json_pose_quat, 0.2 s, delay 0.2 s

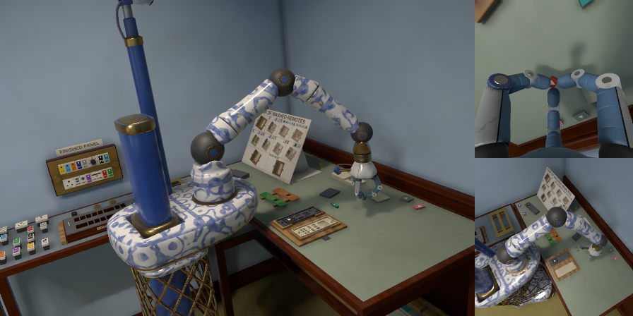R 545 -226 59, 1 0 -100, 95 30 1, 12, tips 0 -14 132, 13 7 133, -11 6 133. Base. Camera -507 -1152 760, 48 81 -34, 83 -54 -13
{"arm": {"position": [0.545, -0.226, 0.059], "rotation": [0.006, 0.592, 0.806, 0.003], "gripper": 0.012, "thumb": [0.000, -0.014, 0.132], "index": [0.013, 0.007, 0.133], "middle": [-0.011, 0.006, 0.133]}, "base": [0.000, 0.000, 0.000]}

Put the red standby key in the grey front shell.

{"arm": {"position": [0.451, -0.146, 0.057], "rotation": [0.002, 0.690, 0.724, 0.004], "gripper": 0.000, "thumb": [0.000, -0.012, 0.131], "index": [0.010, 0.005, 0.131], "middle": [-0.008, 0.005, 0.131]}}
